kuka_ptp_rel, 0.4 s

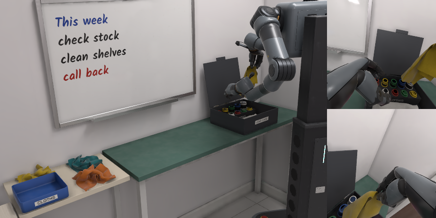R joints 93 14 -100 107 61 -105 169, 463 91 357, 25 3 -97, 63 -76 14, 0, tips 16 37 123, 24 51 125, 6 50 126, -13 48 121. L joints -55 8 -12 117 -60 -1 119, 344 232 220, 57 -49 -66, -72 -69 -11, 52, tips 16 -12 124, 27 -81 125, 6 -81 125, -16 -82 121. Torso joints 861. Base. Camera -1426 887 740, 95 -12 -30, -14 -99 -5

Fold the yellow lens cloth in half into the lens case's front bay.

R: PTP_REL {A1 -1.30, A2 -1.45, A3 0.69, A4 -3.08, A5 1.25, A6 -1.50, A7 3.22}
L: PTP_REL {A1 1.20, A2 -4.63, A3 -0.95, A4 -0.92, A5 -1.19, A6 -1.79, A7 -1.26}
L: GRIP(52.7)
